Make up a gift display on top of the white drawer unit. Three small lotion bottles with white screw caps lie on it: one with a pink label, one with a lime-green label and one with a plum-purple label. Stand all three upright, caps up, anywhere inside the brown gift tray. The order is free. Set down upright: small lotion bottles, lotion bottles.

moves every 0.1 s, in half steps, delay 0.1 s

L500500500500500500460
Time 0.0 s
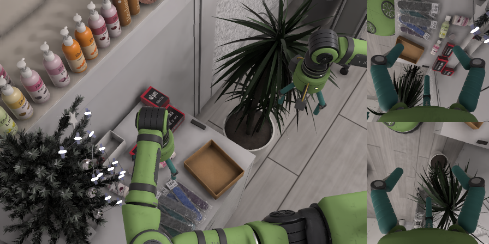C560 R578736401500600500401500486102e645693387 L480746358500600500401500486102e479699289

L503512503502502500460
L506532511504506499460
L512554520506512499476
L515570530508518498500
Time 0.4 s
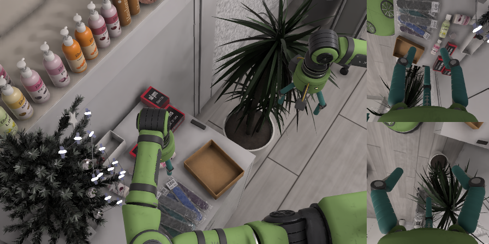C560 R578736401500600500401500486102e645693387 L480747359500600501401500487058e479699289

L515584540508520498500
L513596548510522498500
L511606561510522500500
L505610572512522499500
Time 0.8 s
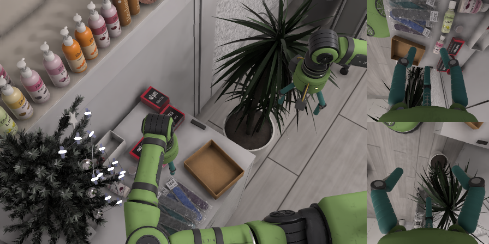C560 R578736401500600500401500486102e645693387 L482759364501600505400501496056e477705292

L501610582512522499500
L496604587512522497500
L495594583512522497500
L494582577510522500500
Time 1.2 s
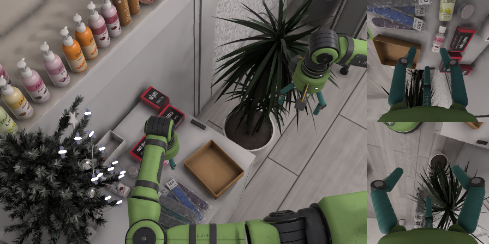C560 R578736401500600500401500486102e645693387 L482778377504599511401503510056e476723300

L494570567510520500500
L492558557508518500500
L493542542508514500500
L495526526
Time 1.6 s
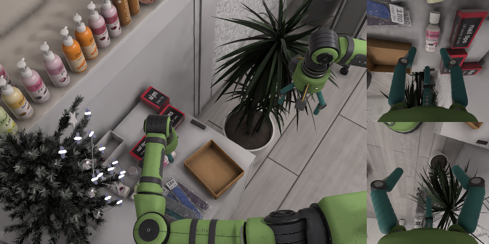C560 R578736401500600500401500486102e645693387 L481789387506599515402503521056e478738309

hold
hold
hold
hold
L501518504
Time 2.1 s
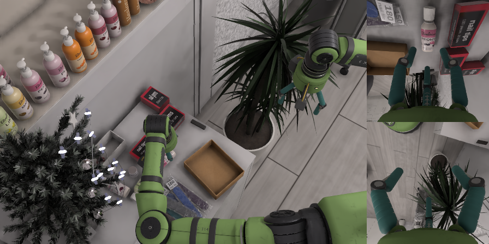C560 R578736401500600500401500486102e645693387 L481791390506598516403502524056e479740311

L501538506
L502556508
L502564508
L502558508
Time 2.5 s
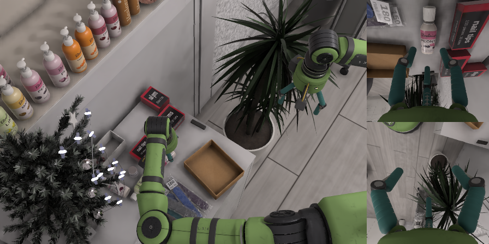C560 R578736401500600500401500486102e645693387 L481794390506598517403502523056e480742311

L501548506
L501532504
L500520502
L500510502
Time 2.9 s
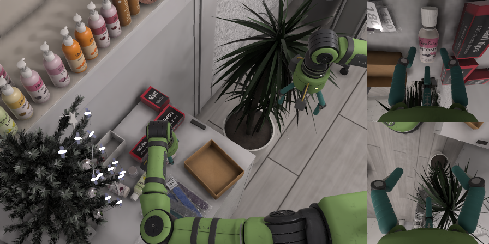C560 R578736401500600500401500486102e645693387 L481804392506598516403502523056e482746312

L500506502
hold
L500502500
hold
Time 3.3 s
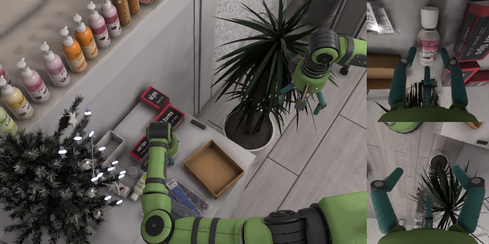C560 R578736401500600500401500486102e645693387 L481805392506598517403502523056e482747313

L500500500500500500473
hold
hold
hold
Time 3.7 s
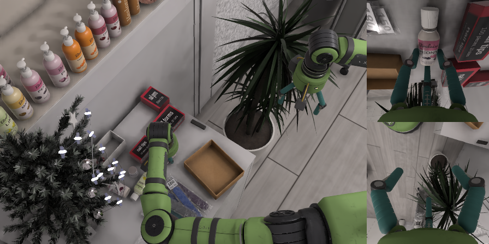C560 R578736401500600500401500486102e645693387 L481805392506598517403502523041e482747312

R496502499500502502460 L500492500
R487504495499504504460 L500480498
R484506491497504507460 L500474498
R486504493497502507460
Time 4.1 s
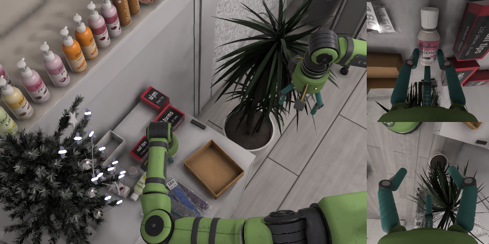C560 R577736400499600500401499487080e645693387 L481804392506598517403502523040e482746312

R493502495499502504475 L500488498
hold
R500500500500500500500
hold
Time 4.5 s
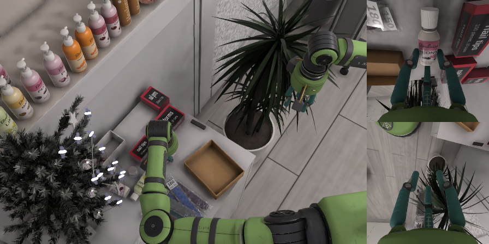C560 R576737400497600499401496488043e645694387 L481802391506598517403502523040e481745312

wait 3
R489504496497504507500 L500478498499506506500
R479508490496508511500 L499458494501514512500
R470512486494510518500 L498444492501526522500
R466512483494512520500 L500446490500534527500
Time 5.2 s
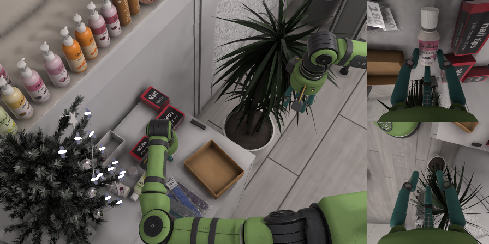C560 R575737399496600499401495488043e645694387 L481801391505599516403501525040e481744312

R461514482494512520500 L500460490499538531500
R457514483494512520500 L502472491499540533500
R455516481494512520500 L500480492501540533500
R451516480494510520500 L500484492501540533500
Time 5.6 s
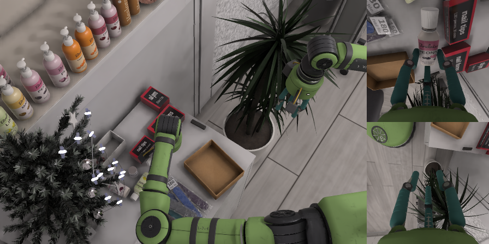C560 R569739397484599496401484496043e646697388 L481792390492598517411485543040e479740311

R448518478494510522500 L502484489501540533500
R446520477494512522500 L502484489501540533500
R442522476494512522500 L504484489501540533500
R439522474494512520500 L504482489501540533500
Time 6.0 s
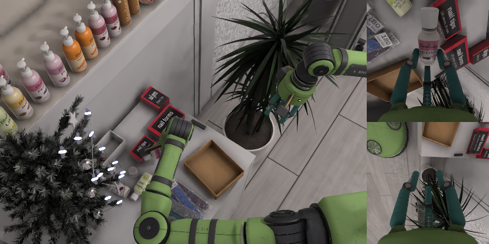C560 R561742393474596494404474502043e645700389 L481790388479596521426471561040e478737308

R437524475494512520500 L506482489501540533500
R435526475492512520500 L505480487501540533500
R434528477492512522500 L507482486499540533500
R432528478494512522500 L507482486499540533500
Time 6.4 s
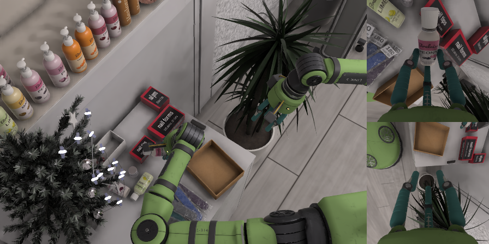C560 R553745390465593493407465508043e642704389 L482787387469591526444460573040e477734305

R432528478494510522500 L509484486499540533500
R432528480494510520500 L511486483501540533500
R433530482494510520500 L511488483501542533500
R433530486494512520500 L513490483501542533500
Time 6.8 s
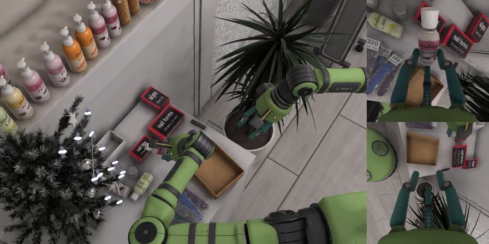C560 R541750386453588492412454516043e638709389 L483785384458584535472452583040e476730302

R436530487494512522500 L513494485501540533500
R437530491494512522500 L515498484501540533500
R441530492494512522500 L515502486501540533500
R444528496494512520500 L515504486501540533500
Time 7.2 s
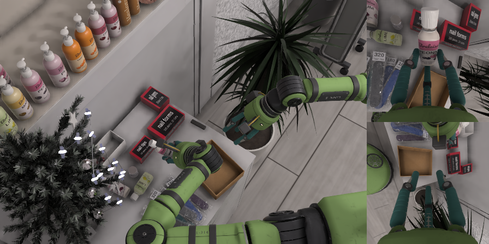C560 R531755384443582493419446523043e633714388 L485783382453576545500449586040e476724299

R446528497494512520500 L515508486501540533500
R449526499494512522500 L518510488501540533500
R453526502494512522500 L518512488501540533500
R457524501494512522500 L516514490501540533500
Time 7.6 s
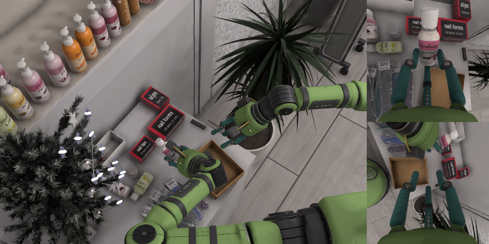C560 R522759384435575494427439530043e630720387 L487784380451567556527451583040e476721296

R460522503494512520500 L516514490501540533500
R464522504494512520500 L516516490501542533500
R466520503494512520500 L514516491499542533500
R468518505494512520500 L514514491501542533500
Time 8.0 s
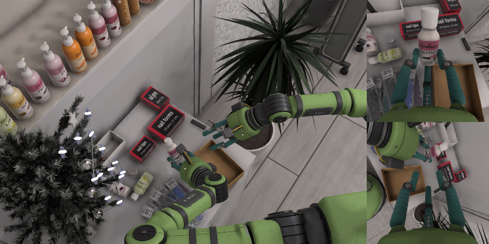C560 R516763384426568496436432536043e628725386 L490787378453558566552458574040e476719295

R470516504494512522500 L513514493501540533500
R472514504494512522500e499528494 L513514493501540535500
R476514503494512522500 L511514496501540535500
R476512503494512520500 L511512496501540533500
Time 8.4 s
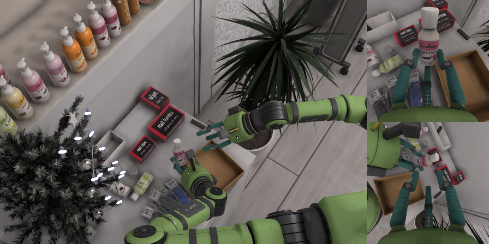C560 R511766385419559499446427542043e627731385 L492789377459550576574469560040e476718295

R478512503494510518500 L511510496500536529500
R480512502495508515500 L511510494499530525500
L507508496
L505506497500510508500
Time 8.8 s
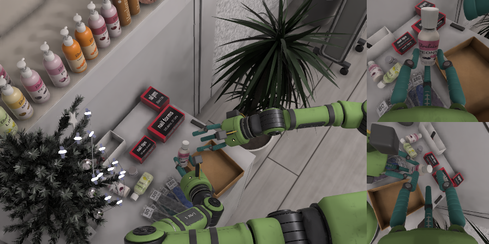C560 R508767385414552502455424547043e627735384 L494791377467544583587481545040e476717294

L502502500
hold
hold
R480512502
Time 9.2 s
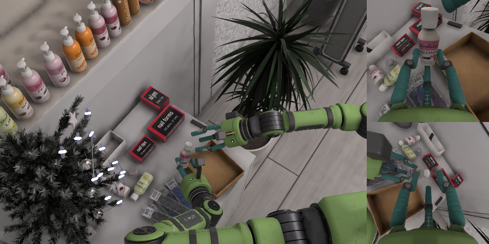C560 R507768385413549503458423548043e626737383 L494791376470543585591486540040e476717294

R462522504
R449528503498500498500
R453526502
R468518503
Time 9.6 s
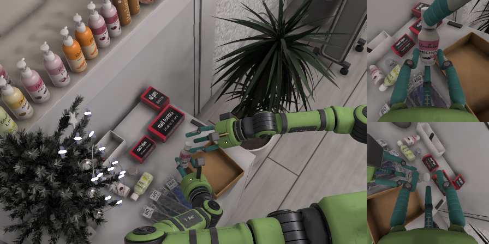C560 R502771386413549502458423548043e622737381 L494791376470543585591486540040e476717294

R482512502500500500471
R490502502 L500496500
R496498501 L500496500
L500496500
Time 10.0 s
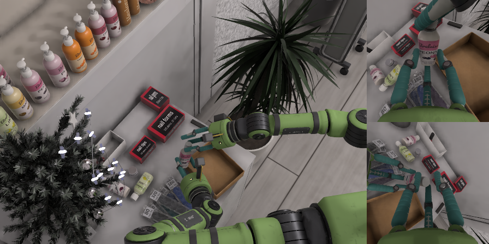C560 R498773386413549502458424549026e617738378 L494791376470543585591486540040e476717294

hold
hold
hold
hold
L500500500500500500515
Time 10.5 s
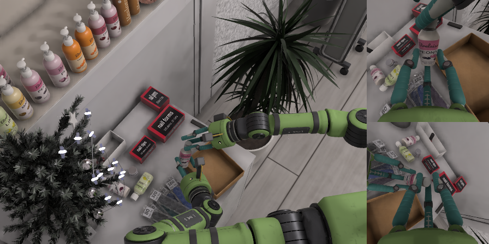C560 R498773386413550502458424549025e617737378 L494791376470543585591485540040e476716294

hold
hold
hold
L502500498
L504496489
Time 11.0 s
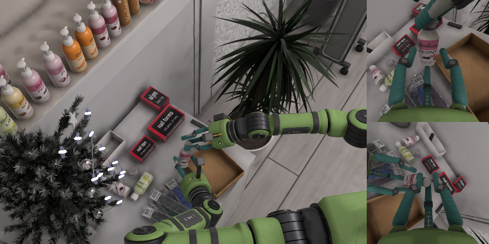C560 R498773386413549502458424549025e617737378 L494791376470543585591485540055e476716294

R500500500500500498500 L503494477
R506502499503504495500 L486488462495498503500
R512504499507510492500 L463486451487494507500
R523504501512514487500 L435486446477488509500
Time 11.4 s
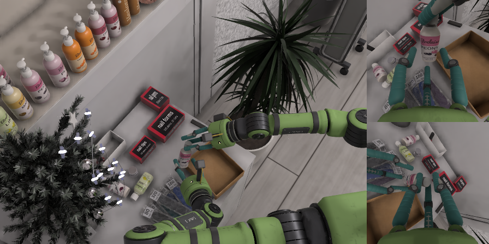C560 R498773386413550502457424549025e617737378 L494790374470543585591486540055e476714294

R531500503515520484500 L415490449472484512500
R540496504519522482500 L399498458466482513500
R546494504519524482500 L387506467464480514500
R554494505519524482500 L380510473464480514500
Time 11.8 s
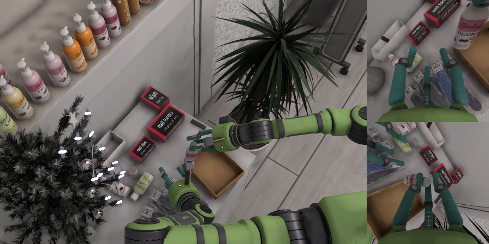C560 R502773386418556514456424547025e619736379 L483788366461552576588497547055e478701295

R559494506519524482500 L380514475464480514500
R561494507519524482500 L388516475464482514500
R559494510521524481500 L398516475464482514500
R553494509521524481500 L411514476464480514500
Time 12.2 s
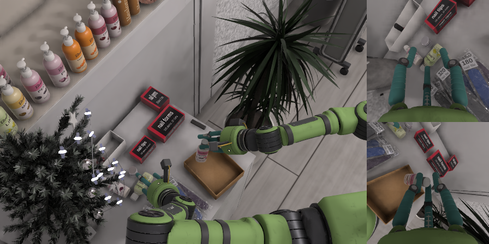C560 R512772387428562531454423545025e622734382 L463791361449563559582515556055e479694297

R545496509519524482500 L424512478466480513500
R537498508517522482500 L437510481468482513500
R528500506513518485500 L450510484473486510500
R519500504510512490500 L467508491
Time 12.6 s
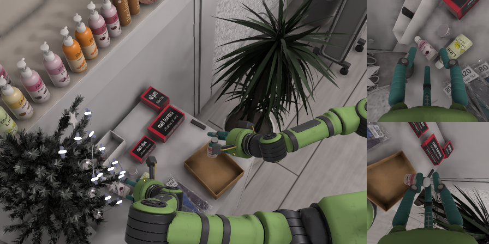C560 R519772388439564546452424543025e621731382 L451793358439568541574531559055e480692301

L483504496491496504500
R504500501
hold
hold
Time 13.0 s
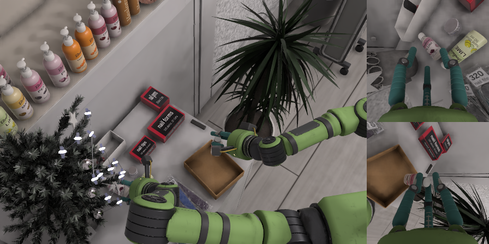C560 R521771389443565550451424543025e620730382 L448793357436568536572536559055e480693304

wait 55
R500518500 L487514507
R500536500 L475528516500498500500
R500554500 L464540522
R500560500 L461544527
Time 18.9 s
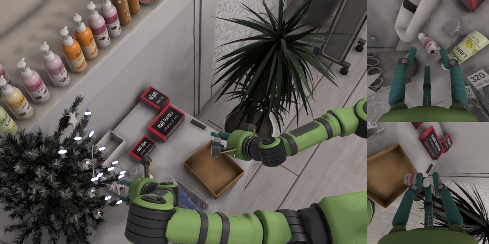C560 R521773389443565550451424543025e620731381 L446795358436568535572536559055e479695304

R502554500 L466540522
R502544500 L473532516
R502530500 L480522511
R500520500 L487514507
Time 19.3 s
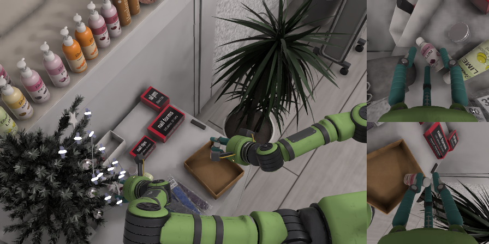C560 R521782389443565551451424543025e620735380 L441801362436568535571536560055e477704303

R500510500
R500506500 L496504501
hold
hold
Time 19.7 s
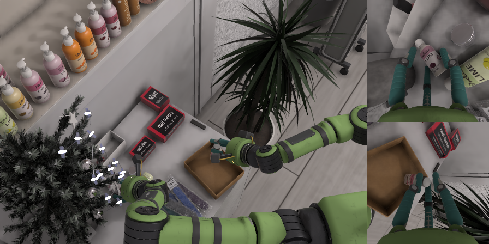C560 R521784389443565550451424543025e620737380 L439803362436568535571536560055e476707302

hold
R500500500500500500518 L500500502500500500473
hold
hold
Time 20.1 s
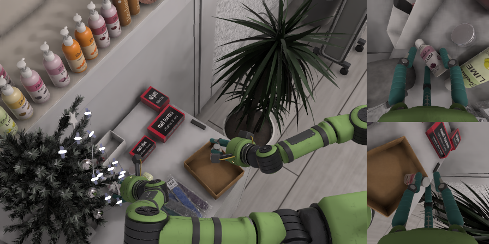C560 R521785389443565550451424543037e620737380 L439803362436568535572536560050e476707302

R500500500 L500500500
L502498500
R503492497 L509488494
R509478492 L522472489500502500500
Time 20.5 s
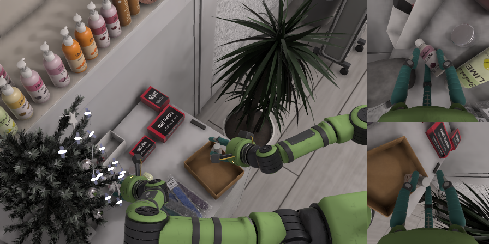C560 R521785389443565550451424543043e620737380 L439803362436568535571536560040e476707302

R507440484494500501500 L541450489503510503500
R503406477485500505500 L559434489506518507500
R496380474475498509500 L569426497510530510500
R490376473468496513500 L571430505515540511500
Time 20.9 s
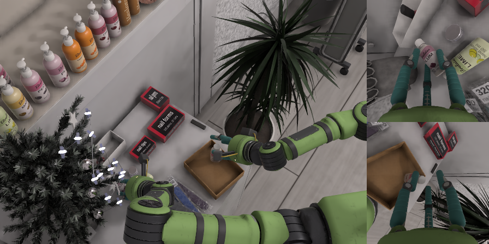C560 R522776387442566548453425546043e621733381 L445796361437567540574537556040e478699303

R482380475465496516500 L565440517515546513500
R475388479463496516500 L563450527517548515500
R471402482463496516500 L565456535518548517500
R470414484461496517500 L570454538518550517500
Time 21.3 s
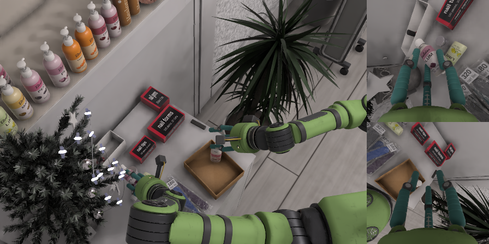C560 R520759383437568536457430557043e622727383 L454787363443560557582538543040e480691301

R472434484461496517500 L579450536518550517500
R476452485461496517500 L588446530517550515500
R481474486461496517500 L594446521517550515500
R483492487461496517500 L598448509517550515500
